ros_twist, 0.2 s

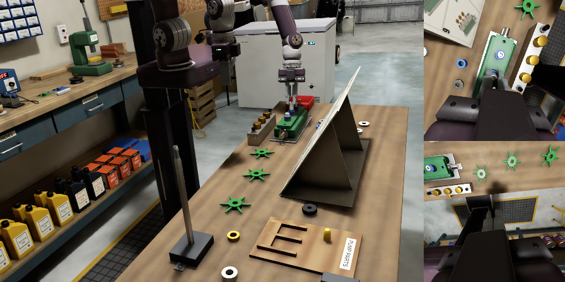R 279 -250 1078, 0 0 -100, 8 -100 0, 5. L 401 36 917, 5 -35 -94, -99 -15 0, 13. Base. Camera 772 -1284 1385, -44 80 -40, 89 44 -11

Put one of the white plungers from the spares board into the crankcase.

right_twist: {linear: {x: 0.000, y: 0.000, z: 0.000}, angular: {x: 0.00, y: 0.00, z: 0.00}}
right_gripper: {position: 0.000}
left_twist: {linear: {x: 0.001, y: 0.007, z: -0.007}, angular: {x: 0.00, y: 0.00, z: 0.00}}
left_gripper: {position: 0.000}
cmd_vel: {linear: {x: 0.000, y: 0.000}, angular: {z: 0.00}}
